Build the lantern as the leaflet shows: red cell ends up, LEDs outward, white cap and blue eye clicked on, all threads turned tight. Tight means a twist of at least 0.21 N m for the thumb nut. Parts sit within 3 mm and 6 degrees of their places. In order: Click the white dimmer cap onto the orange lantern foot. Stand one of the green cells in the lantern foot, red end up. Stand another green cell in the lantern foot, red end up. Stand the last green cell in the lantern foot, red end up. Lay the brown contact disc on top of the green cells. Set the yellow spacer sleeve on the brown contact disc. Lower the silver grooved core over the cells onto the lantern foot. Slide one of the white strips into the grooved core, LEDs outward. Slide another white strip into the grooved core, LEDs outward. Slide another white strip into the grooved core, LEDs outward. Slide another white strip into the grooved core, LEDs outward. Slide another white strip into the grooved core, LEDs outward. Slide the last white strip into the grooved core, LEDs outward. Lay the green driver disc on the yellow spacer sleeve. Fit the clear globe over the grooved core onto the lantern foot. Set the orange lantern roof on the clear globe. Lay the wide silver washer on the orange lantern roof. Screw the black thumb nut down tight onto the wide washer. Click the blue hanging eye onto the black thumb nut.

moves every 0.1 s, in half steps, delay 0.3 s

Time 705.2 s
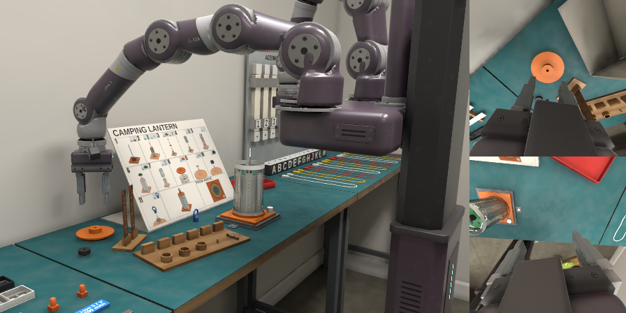C511 R548546602499600499533501594094e568427578 L416582518500600500599500517047e467483496

L502498498
hold
hold
hold
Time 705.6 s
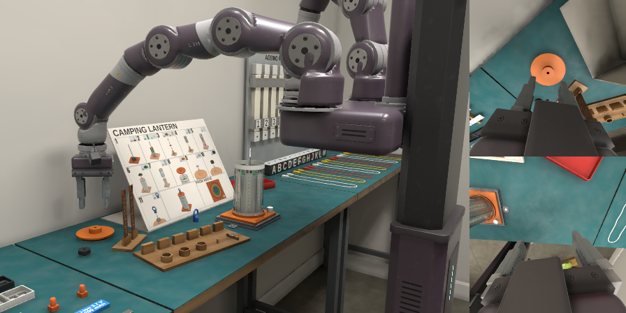C511 R552550607500600500533500594094e568429582 L416583518500600500598500518047e467483496

L502510498
L502524498
L502544500
L500556500
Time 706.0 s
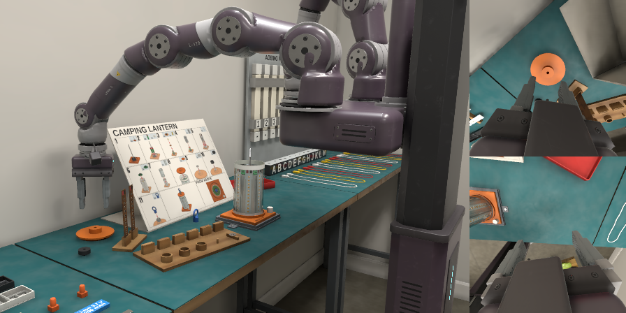C511 R552550607500600500533500594094e568429582 L416583518500600500598500518047e467484496

L500554500
L502540500
L502524500
L502512498
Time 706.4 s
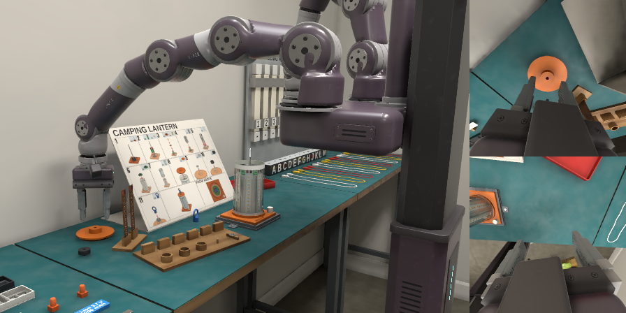C511 R552550607500600500533500594094e568429581 L416594518500600500598500518047e467496496

L500502498
hold
hold
L502498500500500500460
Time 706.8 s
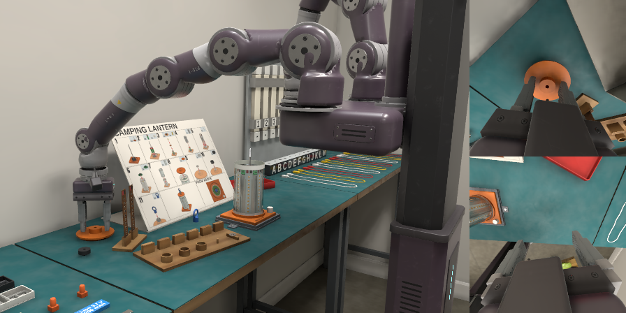C511 R552550607500600500533500594094e568429582 L416599518500600500598500518047e467500496

L502498500500500500460
L502498498500500500460
L502498498500500500490
L502494498500500500490
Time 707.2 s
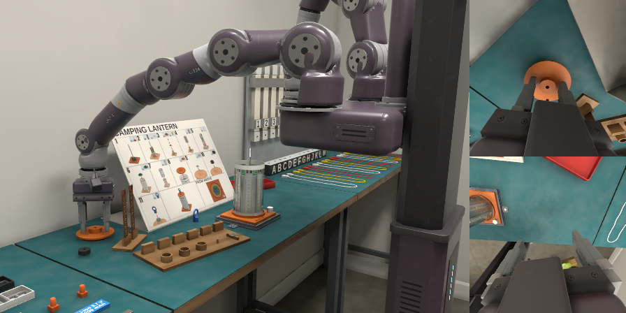C511 R552550607500600500533500594094e568429582 L416599518500600500598500518030e468500496

L502482498502500500490
L502468498
L504454498
L504448498
